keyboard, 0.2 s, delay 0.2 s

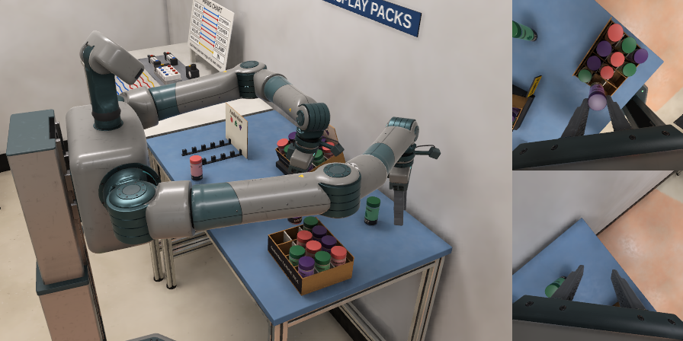R 409 881 1190, 12 99 -4, -34 0 -94, 66. L 108 836 1208, -14 99 5, -34 0 -94, 41. Base. Camera 1025, 0 53 85, 100 0 0

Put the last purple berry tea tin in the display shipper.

L> w1 x10
